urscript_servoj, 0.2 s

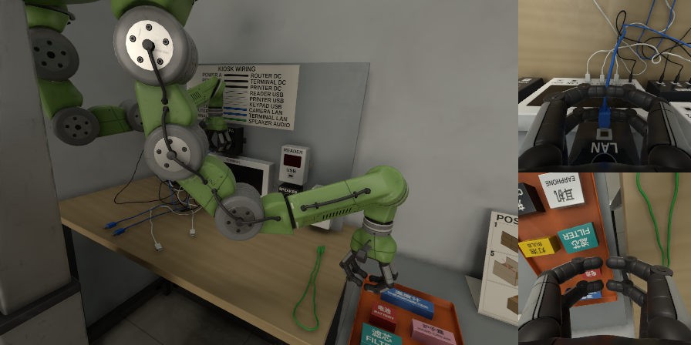R joints 57 9 23 77 131 136 -7, 339 -574 922, 5 0 -100, 17 99 0, 3, tips 19 -9 131, 18 10 130, -18 9 131, -18 -9 130. L joints -15 12 75 29 120 146 46, 577 68 1111, 6 0 -100, 0 100 0, 0, tips 19 6 128, 18 -3 128, -18 -13 130, -18 14 129. Torso joints 816. Base. Camera -247 -581 1336, 85 46 -28, 49 -87 6
servoj([0.9916, 0.1611, 0.3958, 1.3357, 2.2929, 2.3684, -0.1249]) # right
rq_move(249) # right
set_thumb([0.019, -0.009, 0.131]) # right
set_index([0.018, 0.010, 0.130]) # right
set_middle([-0.018, 0.009, 0.131]) # right
set_ring([-0.018, -0.009, 0.130]) # right
servoj([-0.2605, 0.2026, 1.3061, 0.5109, 2.0996, 2.5538, 0.7989]) # left
rq_move(255) # left
set_thumb([0.019, 0.006, 0.128]) # left
set_index([0.018, -0.003, 0.128]) # left
set_middle([-0.018, -0.013, 0.130]) # left
set_ring([-0.018, 0.014, 0.129]) # left
set_torso([0.816])
set_base([0.000, 0.000, 0.0000])

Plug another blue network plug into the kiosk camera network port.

rq_move(250) # right
set_thumb([0.019, -0.010, 0.130]) # right
set_middle([-0.018, 0.009, 0.130]) # right
set_ring([-0.018, -0.010, 0.130]) # right
servoj([-0.2583, 0.2183, 1.2883, 0.5096, 2.1054, 2.5466, 0.8026]) # left
rq_move(254) # left
set_thumb([0.018, -0.011, 0.115]) # left
set_index([0.018, 0.023, 0.105]) # left
set_middle([-0.018, 0.017, 0.107]) # left
set_ring([-0.018, -0.016, 0.106]) # left
set_base([0.000, 0.000, 0.0001])
